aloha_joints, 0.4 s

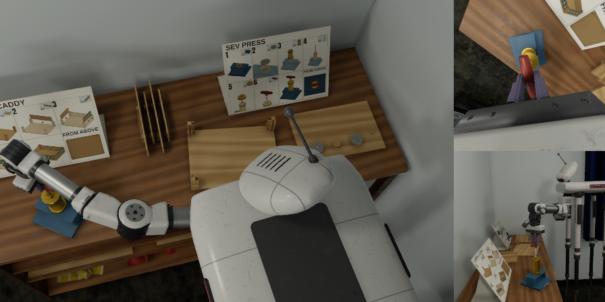R joints -88 104 93 48 77 97 -11, 536 604 267, 1 -1 -100, 78 -62 1, 20. Torso joints 669. Base. Camera -166 280 1714, 40 -16 -90, -30 -95 4
[-1.543, 1.817, 1.616, 0.830, 1.348, 1.701, -0.193, 0.19, 0.669, 0.000, 0.000, 0.000]

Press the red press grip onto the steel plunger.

[-1.564, 1.777, 1.630, 0.881, 1.363, 1.653, -0.216, 0.00, 0.669, 0.000, 0.000, 0.000]
